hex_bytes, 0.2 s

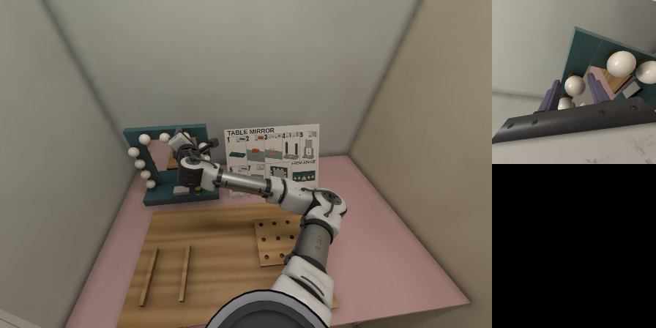R -216 359 543, -33 13 93, 49 87 6, 50. Base. Head 15 42. Camera 669, 0 67 74, 100 0 0

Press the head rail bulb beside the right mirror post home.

7A67FD6B07E97F180A389800800800800800
